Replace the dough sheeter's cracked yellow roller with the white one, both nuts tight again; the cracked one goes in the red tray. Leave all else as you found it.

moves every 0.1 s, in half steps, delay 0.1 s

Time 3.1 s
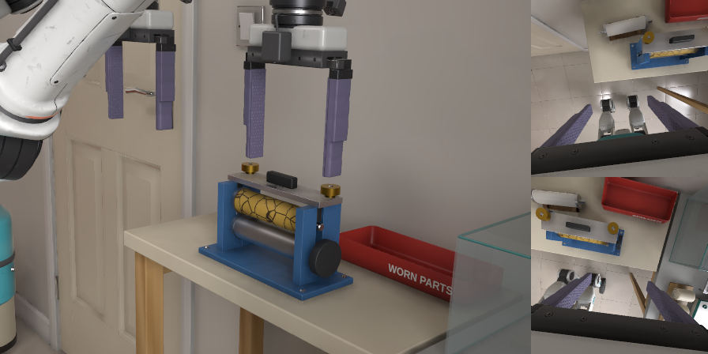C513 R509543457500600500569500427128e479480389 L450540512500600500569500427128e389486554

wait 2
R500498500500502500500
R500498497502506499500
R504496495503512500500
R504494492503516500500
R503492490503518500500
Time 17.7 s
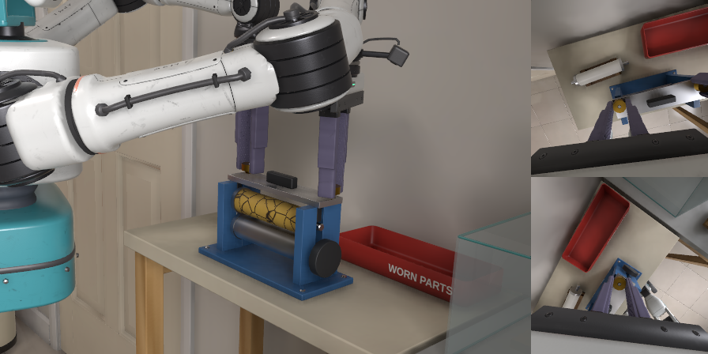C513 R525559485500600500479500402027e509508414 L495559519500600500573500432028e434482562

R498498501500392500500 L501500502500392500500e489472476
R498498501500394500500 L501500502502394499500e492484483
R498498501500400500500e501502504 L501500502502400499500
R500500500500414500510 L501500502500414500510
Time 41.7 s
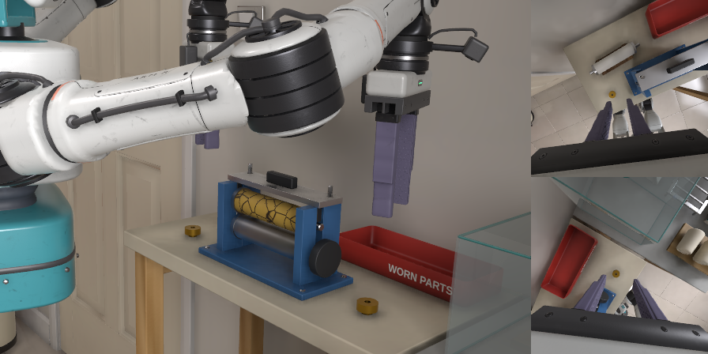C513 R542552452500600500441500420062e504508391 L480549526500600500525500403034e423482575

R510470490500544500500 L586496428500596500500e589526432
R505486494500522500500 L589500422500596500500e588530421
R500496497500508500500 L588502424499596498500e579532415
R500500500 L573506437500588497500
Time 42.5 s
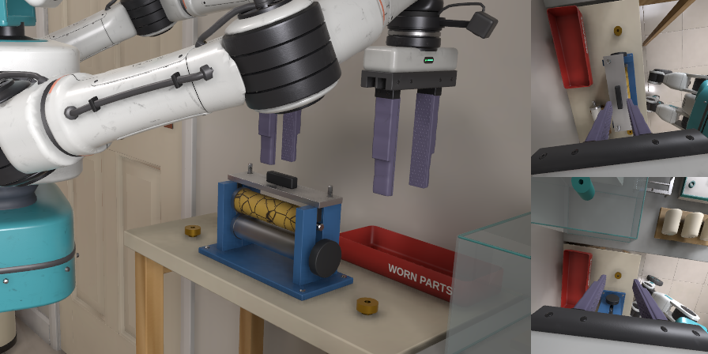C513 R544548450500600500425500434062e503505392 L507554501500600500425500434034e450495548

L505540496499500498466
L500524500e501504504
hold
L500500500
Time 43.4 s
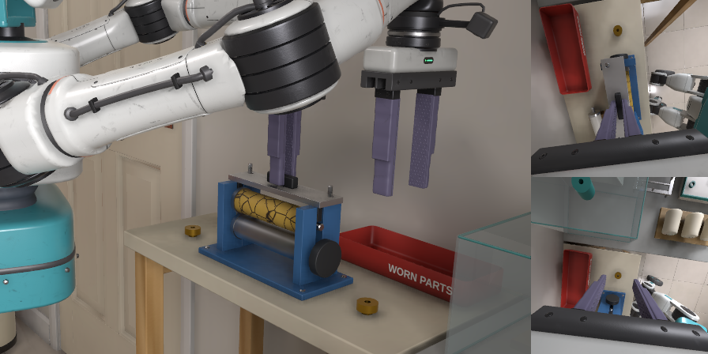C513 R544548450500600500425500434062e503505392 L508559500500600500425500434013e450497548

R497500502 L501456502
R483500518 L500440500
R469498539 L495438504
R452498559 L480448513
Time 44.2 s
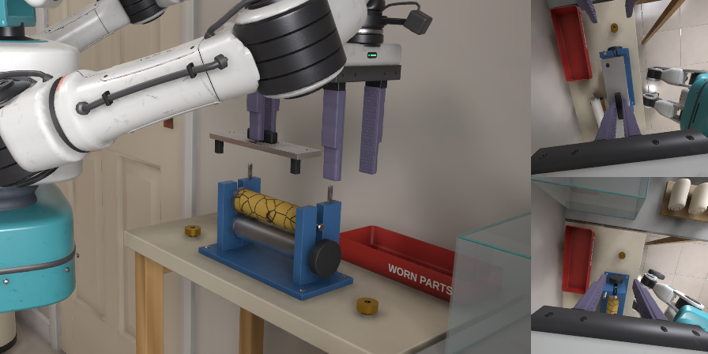C513 R526548472500600500425500434062e505502403 L495543509501600500425501434013e440487560

R428496587 L401500558e434492588
R427502586 L401500558e429498582
R430512583 L401500558e426504574
R445544567 L399500559e419508569
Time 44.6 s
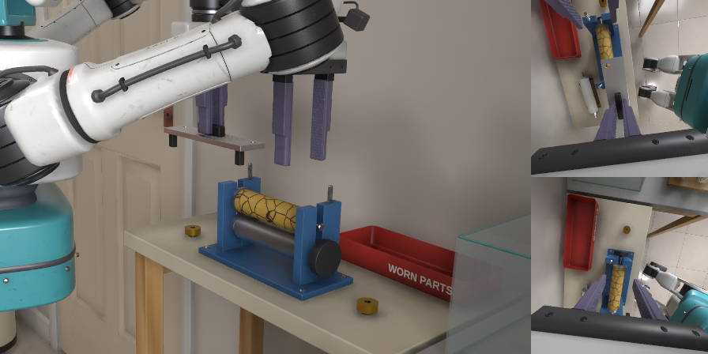C513 R510549492500600500425500434062e506498419 L473543522501600500425501434013e424487579

R462576546 L402500559e416512564
R481590522 L408500555e417516556
R493586508 L415500550
R500568500 L433498538
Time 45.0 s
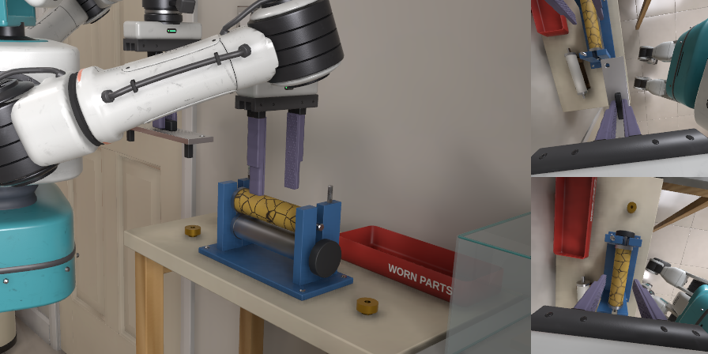C513 R505567498500600500425500434062e508505423 L453544534501600500425501434013e405491592

R502546499500500500464 L455498527
R502524499 L477500513
hold
L500498500
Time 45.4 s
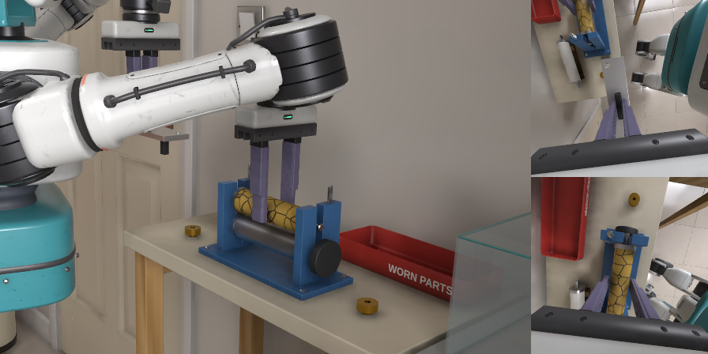C513 R505573498500600500425500434040e509508423 L447544538500600500425500434013e400493595

hold
hold
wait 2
R500474500
R500446500e490468500
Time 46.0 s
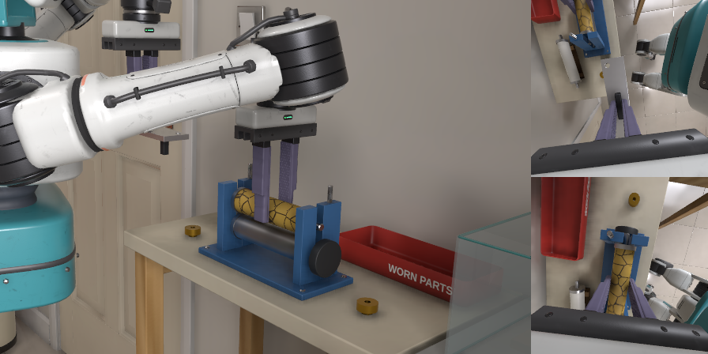C513 R505573498500600499425500434039e509507423 L447544538500600500425500434013e400493595

R500428500
R502422499
R512414499502500499500
R532416499503500498500
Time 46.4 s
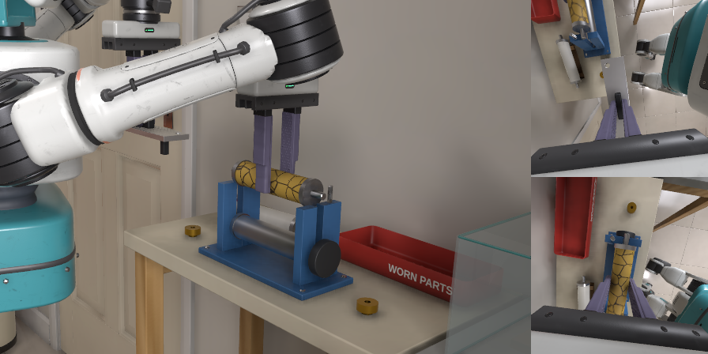C513 R505557498500600500425500434039e506499423 L447544538500600500425500434013e400493595

R569448495504500495500
R604484494505502494500
R620502492505502494500
R621504491505500494500
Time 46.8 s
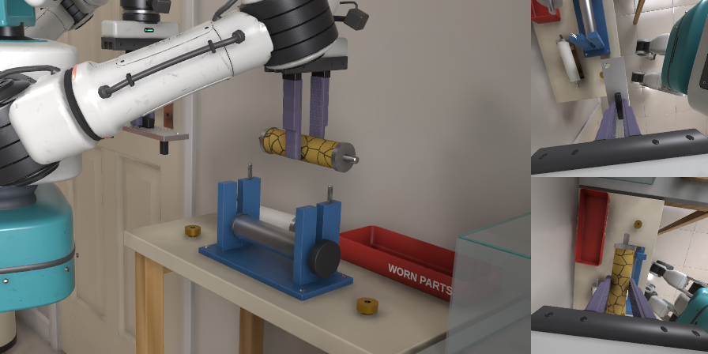C513 R523548497503600503424505435039e506499423 L447544538500600500425500434013e400493595

R620508492504500492500
R618520493504502492500
R606544495506502491500
R589570495506502491500
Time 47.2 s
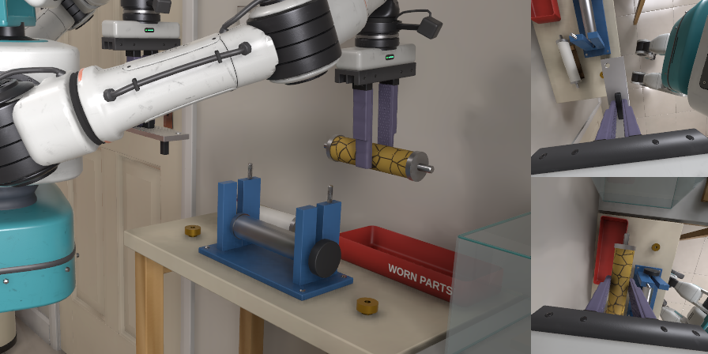C513 R549552495507600507424510436039e508504427 L447544538500600500425500434013e400493595

R558588496507502492500e513540488
R530594500505500494500e512540476
R510578503504500495500e510534480
R500552503e505522486
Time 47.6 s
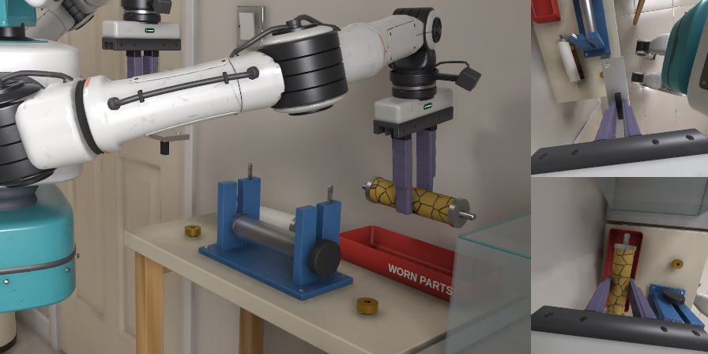C513 R560571494512599510424516436039e510513424 L447544538500600500425500434013e400493595

R498524501502500499500
hold
hold
hold
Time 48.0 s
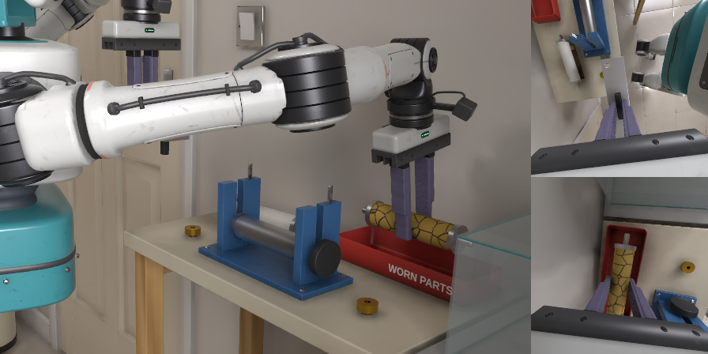C513 R560576494513599511424517437039e511514423 L447544538500600500425500434013e400493595

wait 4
R500518503
R501540504
R505552506
R506550505
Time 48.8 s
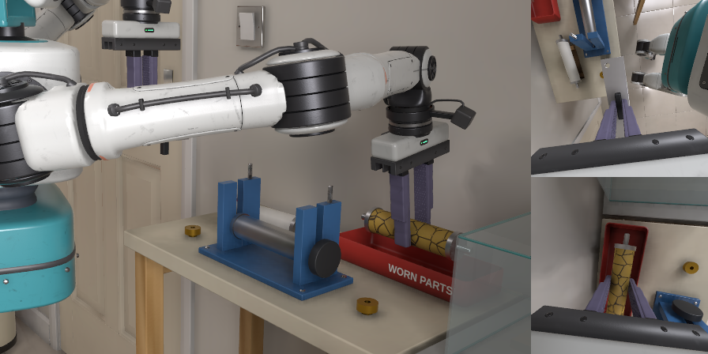C513 R560582495513599511424517437039e511518424 L447544538500600500425500434013e400493595

R505538504
R502526503502500499513
R501512502
R500502500
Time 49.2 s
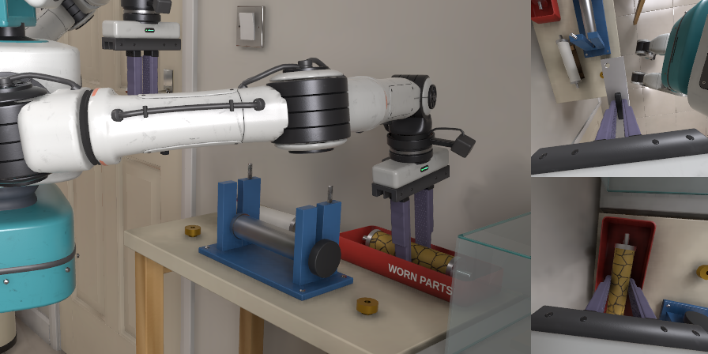C513 R561590496513598512425517437039e511521425 L447544538500600500425500434013e400493595

hold
hold
hold
hold
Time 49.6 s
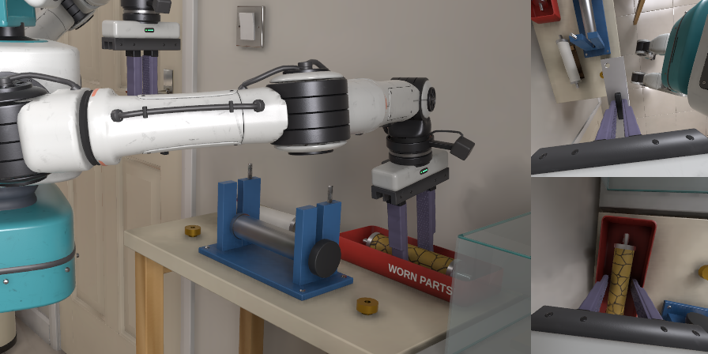C513 R561590496513598512425518437052e511521425 L447544538500600500425500434013e400493595

hold
hold
hold
hold
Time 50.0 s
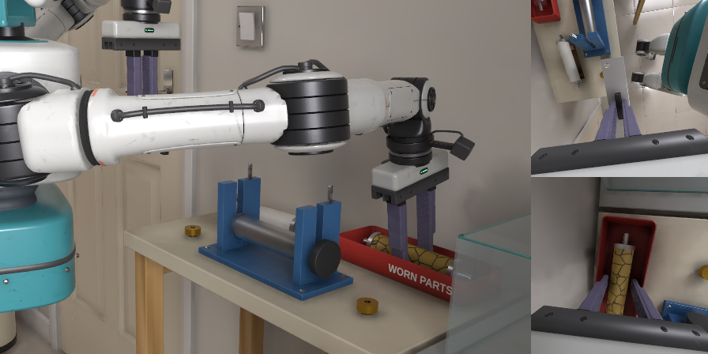C513 R561590496513598512425518437052e511521425 L447544538500600500425500434013e400493595

R498472497
R491442494
R474418502
R459414516498500501518
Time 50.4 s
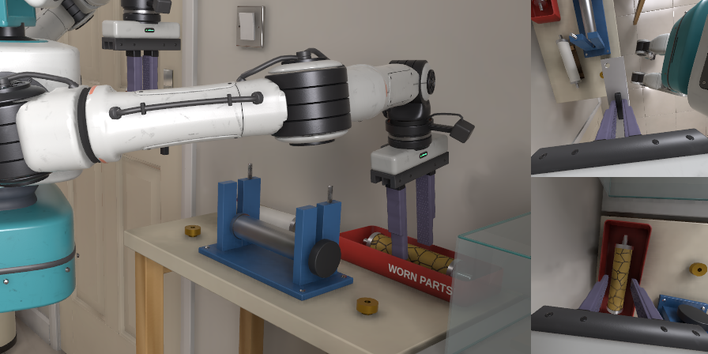C513 R558579496513598512425518437052e511516423 L447544538500600500425500434013e400493595

R437442543497498502500
R415478570495494504500
R406498581494492505500
R406500584495494504500
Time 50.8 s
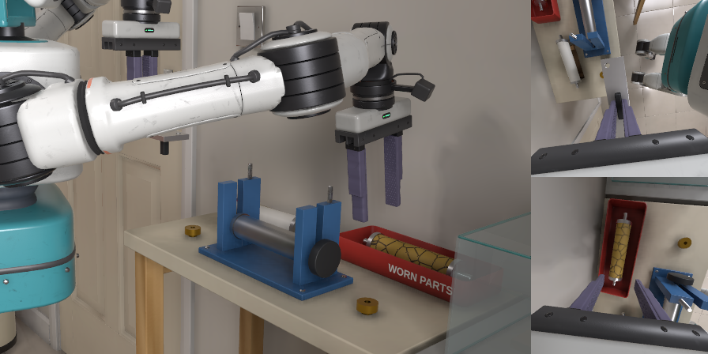C513 R542571509511599509427514434070e509511433 L447544538500600500425500434013e400493595

R406500584498494504500e480488573
R407502583496494505500
R407502583496494505500
R406504581498494504500
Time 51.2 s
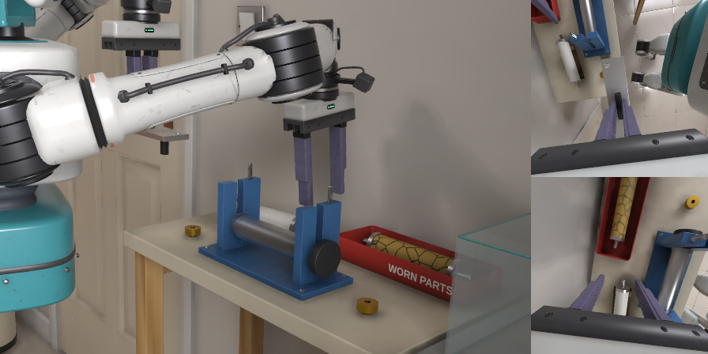C513 R521571528507600506429510430070e503509450 L447544538500600500425500434013e400493595

R410508576498494504500
R420514566498496504500
R445528540
R470536513500498500500
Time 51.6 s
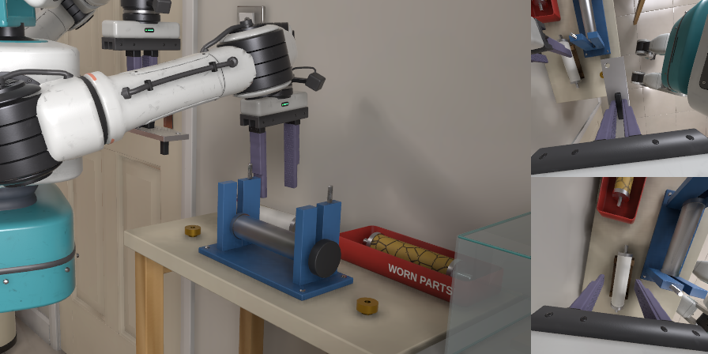C513 R504575542505600504431507428070e496511464 L447544538500600500425500434013e400493595

R490524500
R499508498
hold
hold
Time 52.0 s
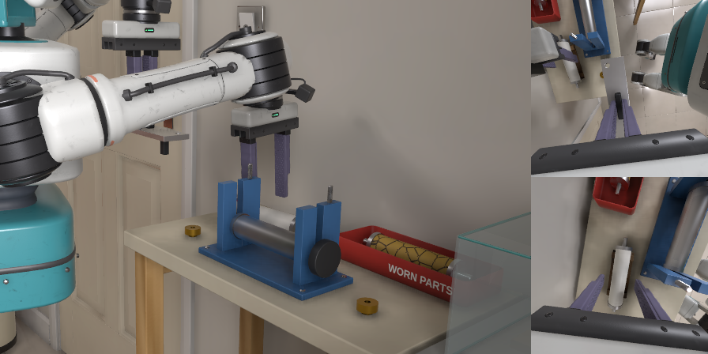C513 R503578542505600505432507427070e496513464 L447544538500600500425500434013e400493595

R500500500
hold
R500512500
R500536503
R501550504
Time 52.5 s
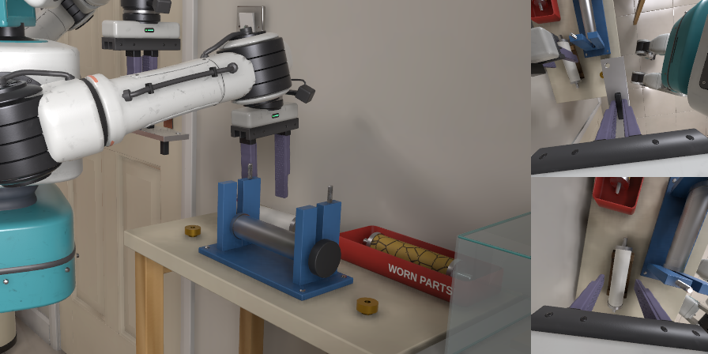C513 R503580542505600505432507427070e496515464 L447544538500600500425500434013e400493595

R502550503
R504534502
R500516500
hold
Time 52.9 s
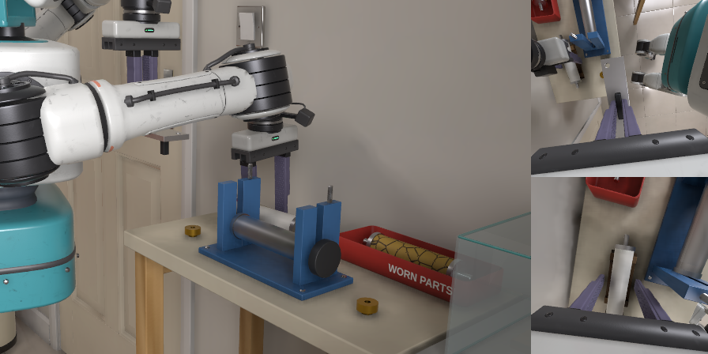C513 R503589543505600505432507427070e497519464 L447544538500600500425500434013e400493595

hold
R501498502501500502460
R501498502501500502460
R500500500500500500460
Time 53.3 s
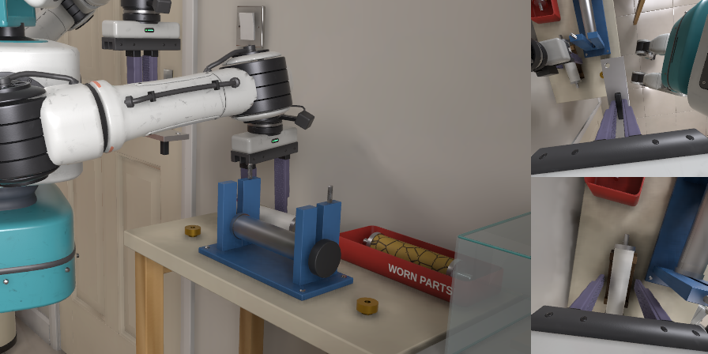C513 R503589543504600505432507427070e497519464 L447544538500600500425500434013e400493595

hold
R500500500500500500468
hold
hold
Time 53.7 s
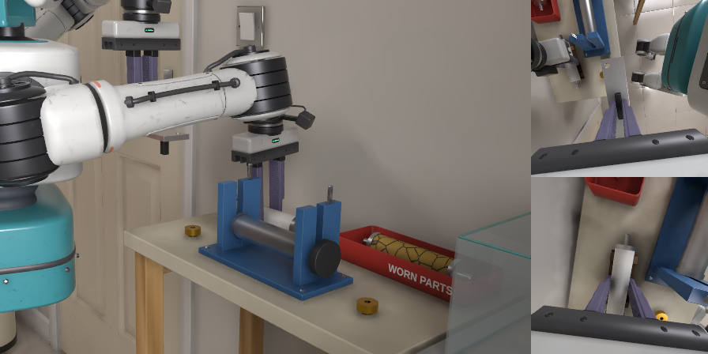C513 R503590543505600505432507427039e497519464 L447544538500600500425500434013e400493595

hold
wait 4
R500476500
R500450500
R499424498500502500500
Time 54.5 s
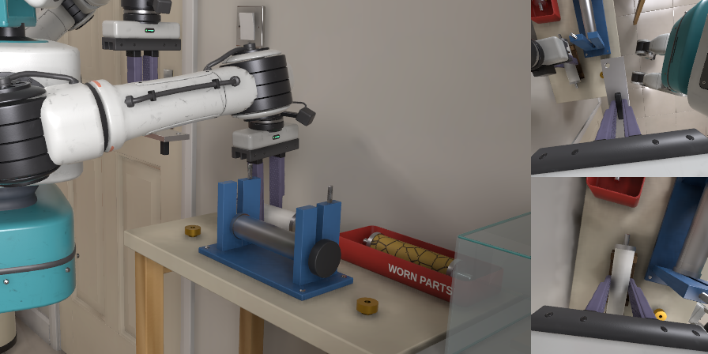C513 R503585543504600505431507427039e497516464 L447544538500600500425500434013e400493595

R499408498498502501500
R499394498498504501500
R498388494498504501500
R499390476497504502500
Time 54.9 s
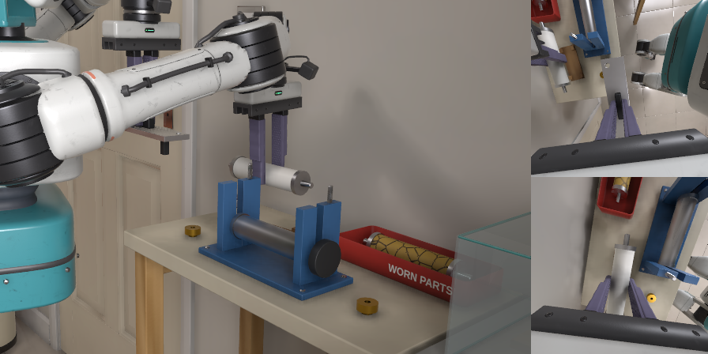C513 R503562542504600504430505429039e493506465 L447544538500600500425500434013e400493595

R504400452497504502500
R506426422497504502500
R505454401498504504500
R507480390498504504500e547482394
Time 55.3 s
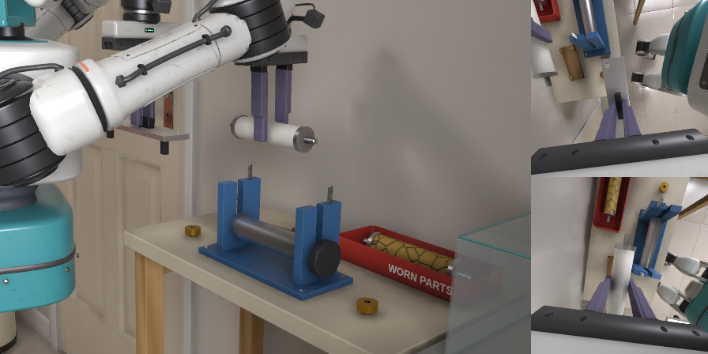C513 R504546526502600502427503431039e497497452 L447544538500600500425500434013e400493595

R506494385497504502500
R505502394497504502500
R504508409497504502500
R503524435
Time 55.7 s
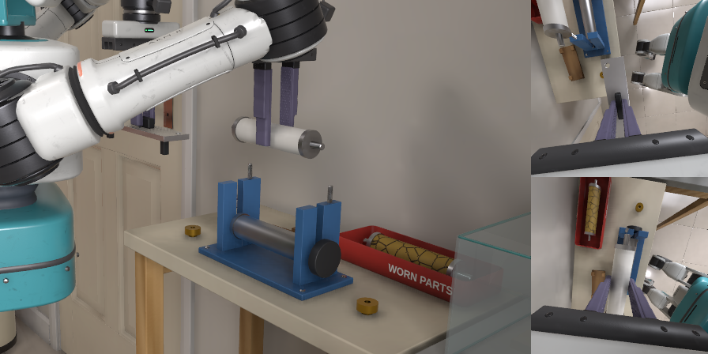C513 R505546504501600501425501434039e504497430 L447544538500600500425500434013e400493595

R503540460
R501546482
R499540496498500501500
R499522498
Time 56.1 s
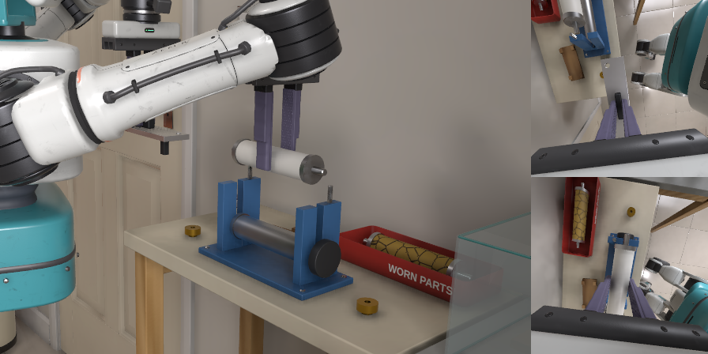C513 R505555498500600500425500434039e507502424 L447544538500600500425500434013e400493595

hold
hold
R500498500
R500500500
R500512500
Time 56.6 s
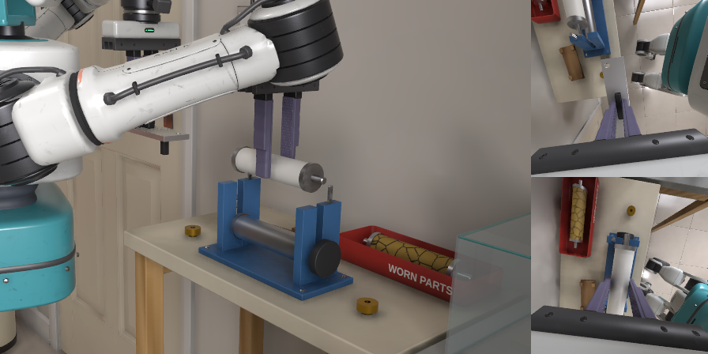C513 R505556498500600500425500434039e507502424 L447544538500600500425500434013e400493595

R500526500
R500532500
R500532500
R500532500
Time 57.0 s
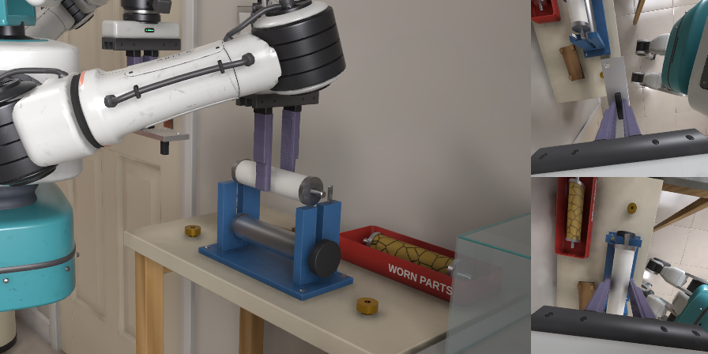C513 R505563498500600500425500434039e508505424 L447544538500600500425500434013e400493595

R500530500
R500530500e502508496
R497530500
R498526501
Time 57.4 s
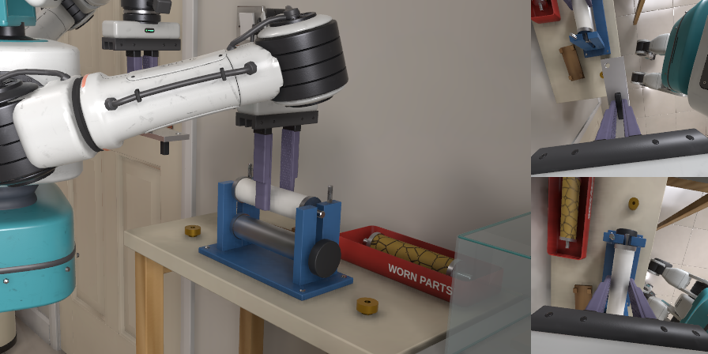C513 R505570498500600500425500434039e509508423 L447544538500600500425500434013e400493595

R500522500500500500517
R500512500
hold
hold
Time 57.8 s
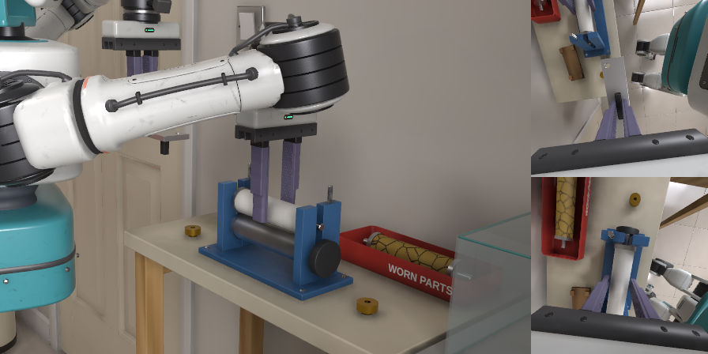C513 R505573498500600500425500434056e509509423 L447544538500600500425500434013e400493595

hold
hold
hold
hold
R500476500
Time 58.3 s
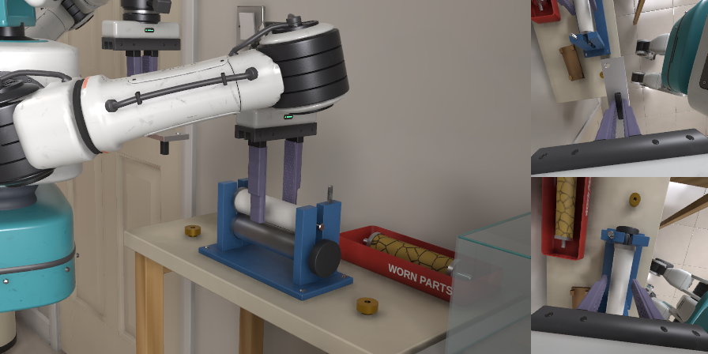C513 R505573498500600500425500434056e509509423 L447544538500600500425500434013e400493595

R500448500 L503498498
R502420499 L524498485
R505404494500498500500 L550498470
R519414475500482500500 L578500454e574476459
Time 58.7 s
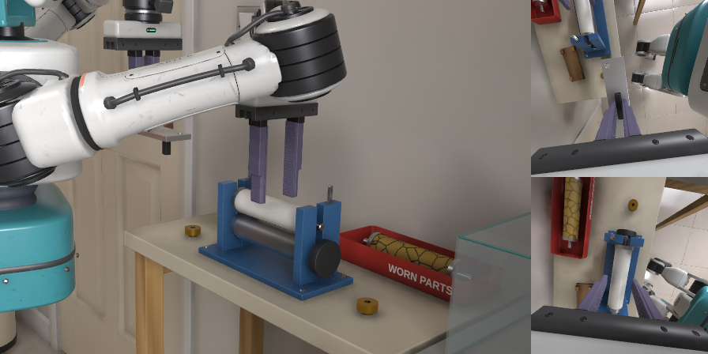C513 R505560498500600500425500434056e507503423 L450544536500600500425500434013e406491592

R535434456498460501500e491476469 L596500442e588476444
R554464436498436501500e495484446 L607498436e592482433
R566488422500418500500e498500431 L610500434e592490425
R570500414500410500500e496506425 L610500434e587496419
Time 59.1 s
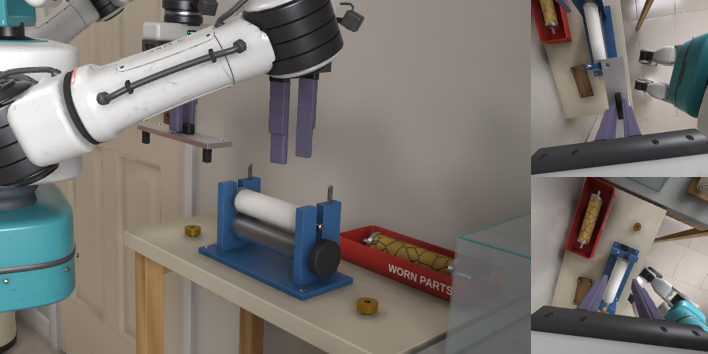C513 R514548487500600500455500411056e506500412 L472544523499600500425499434013e426487577

R572504410500408500500e495514431 L610500434e581502411
R574504412500408500500e492510436 L609498435e573506404
R574504412499408498500e489508446 L604498439e566512402
R570500417499414498500e493514455 L587502449e552516413
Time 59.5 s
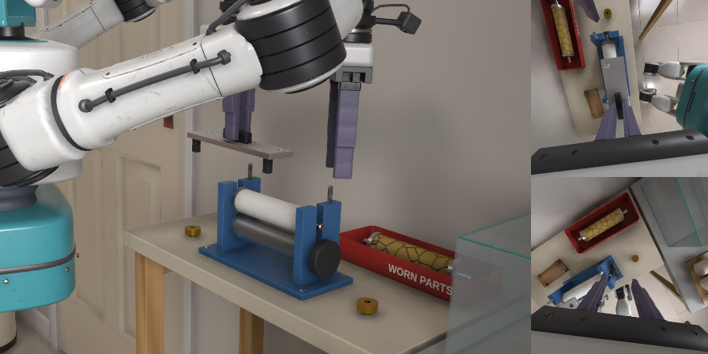C513 R530548467499600501522501403056e504502398 L495544508499600500425499434013e443489556

R562502423499422498500e496518465 L565508460e536518432
R548502441499438498500 L540522477e522518463
R533500460499458498500 L520530490e512516489
R515500481499478498500 L506520498
